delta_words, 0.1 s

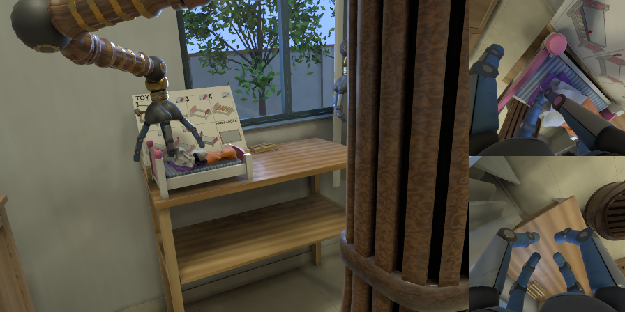R 476 235 1358, 0 100 0, -81 0 -59, 48, tips 0 -34 179, 34 0 178, 0 34 178, -34 0 178. L -249 256 1087, 5 100 2, -34 -1 94, 0, tips 0 3 181, 116 0 177, -1 -12 181, -115 0 177. Base. Camera 1144, -2 26 97, 100 8 0

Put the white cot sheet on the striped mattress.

R right 0 open 1t500500500i500500500m500501500r500500500 L left 1 down 1 away 3 cw 2 open 1t500485491i500500500m500524485r499500500 B500500500
